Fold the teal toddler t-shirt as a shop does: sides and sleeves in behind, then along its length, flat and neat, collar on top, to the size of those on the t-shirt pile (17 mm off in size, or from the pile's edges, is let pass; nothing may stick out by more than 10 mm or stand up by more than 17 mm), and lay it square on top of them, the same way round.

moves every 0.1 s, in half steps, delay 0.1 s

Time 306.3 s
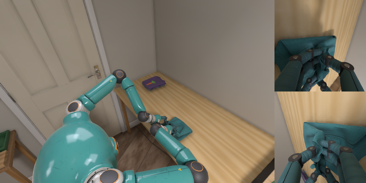C536 R537709407554572544439569461000t500493645i512508645m488507647e536653314 L525710426563572529561431539000t500507643i512496644m488495646e456615452

R496516499 L496518499502500498500
R496512499 L498514498502500498500
R498508498 L498508500
hold
hold
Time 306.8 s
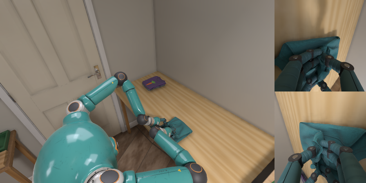C536 R536713406554571545440570462000t500493645i512508645m488507647e536656314 L524714426564570530560429538000t500507643i512496644m488495646e457619453

hold
L498500498
R497498496502500498500 L495500497
R493498495 L495500497
R493500497500500500500 L495498497
R498498498
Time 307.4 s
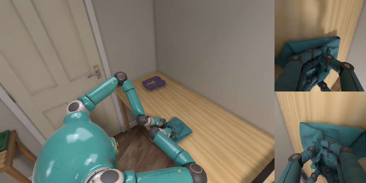C536 R535713405555570545440571462000t500493645i512508645m488507647e536656314 L523714425564570530560429538000t500507643i512496644m488495646e457619453

R500498500
L500500500
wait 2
Rt500528482i500481491 Lm500522488
R500498500t500518488i500489494m500484491 L500498500t500486492i500507496m500513493
Rt500498497i500505499m500503497 Lt500504500i500492501m500494499
R500496500t500483500i500516501m500517499 L500498500t500517503i500481503m500482501
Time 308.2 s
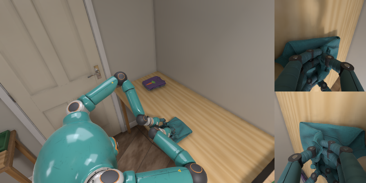C536 R535712405555571545440571462000t500492645i512508645m488507647e536656314 L523713425564570530560429538000t500507643i512495644m488495646e457619453

Rt500480501i500518502m500520500 L500498500t500520503i500479503m500479501
R500498500t500480502i500516502m500519501 L500496500t500518502m500482501
Rt500492501i500507501m500508501 Lt500508501i500492501m500492500
R500498500t500499500 L500498500t500502500i500498500m500498500
Rt500502500i500499500m500499500 Lt500499500
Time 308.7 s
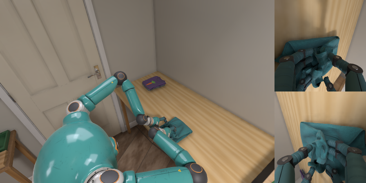C536 R535712405555571545440571462037t500472645i512526646m488527647e536656314 L523713425564570530560429538036t500527646i512475647m488474647e456619453

R500498500 L500498500
Rm500499500
R500498498 L500498498
R495494497 L495494497
R491490496 L491490496e501488494
R489488494 L489488494
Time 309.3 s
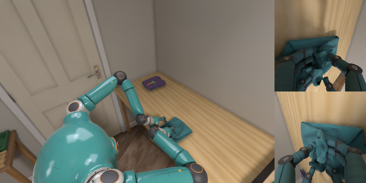C536 R535710405555570545440571462034t500474645i512525646m488525647e536655314 L522711425564570530560429538034t500526645i512475646m488475647e456618453

R491488494 L490490492
R491490494 L491490494
R491488494498500502500 L491488496498498502500
R495484497494500509500 L496484499494498511500
R502478500487500519500 L500480500489500518500
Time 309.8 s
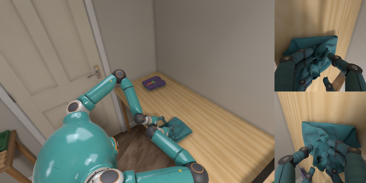C536 R532707403552573544438568461034t500474645i512525646m488525647e536653313 L519708423561573529562432540034t500526645i512475646m488475647e455613453

R504476501484500523500 L502476502486500523500
R503478504485500525500e503482506 L502478502485500525500e483454495
R503478504485500525500e503474507 L502476502485500525500e486456491
R504476501484500523500 L502476502485500525500e486462492
R504474501486500523500 L502476502484500523500
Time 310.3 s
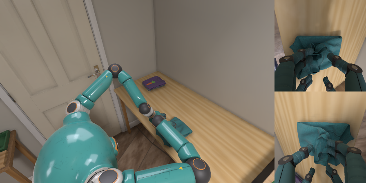C536 R532701403536587533426548453034t500474645i512525646m488525647e537647314 L520702423545587519574451547034t500526645i512475646m488475647e451604452

R502480502486500523500 L500480502486500523500
R500488502491500514500 L500488502491500514500
L500496500
R500500500
hold
